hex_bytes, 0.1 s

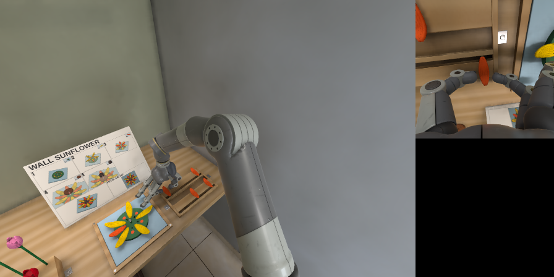R -209 724 541, -7 100 -5, -81 -8 -58, 30, tips 0 -27 158, 30 123 159, 0 26 160, -30 125 157. Base. Camera 751, 0 60 80, 100 0 0

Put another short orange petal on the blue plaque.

805802816800800800D1E80081F8008008008008007DF801800800800800800800
